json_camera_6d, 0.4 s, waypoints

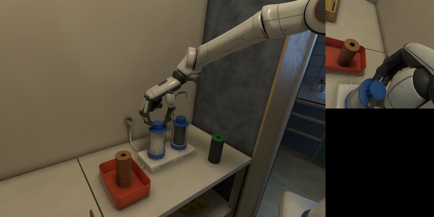R -20 59 752, -5 94 34, -99 0 -14, 35, tips 22 38 176, 33 94 177, 9 94 177, -14 59 81, -31 59 73. Base. Camera 1326, 6 -93 -37
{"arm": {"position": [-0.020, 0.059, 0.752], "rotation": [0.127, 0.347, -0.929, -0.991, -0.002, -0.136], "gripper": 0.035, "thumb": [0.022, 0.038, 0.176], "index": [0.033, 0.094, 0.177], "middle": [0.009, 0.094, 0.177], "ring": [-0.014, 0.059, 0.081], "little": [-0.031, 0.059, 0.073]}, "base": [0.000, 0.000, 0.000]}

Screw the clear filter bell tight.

{"arm": {"position": [-0.020, 0.060, 0.752], "rotation": [-0.394, 0.310, -0.865, -0.917, -0.190, 0.350], "gripper": 0.021, "thumb": [0.024, 0.061, 0.169], "index": [0.032, 0.083, 0.175], "middle": [0.009, 0.082, 0.173], "ring": [-0.015, 0.061, 0.080], "little": [-0.030, 0.059, 0.073]}, "base": [0.000, 0.000, 0.000]}
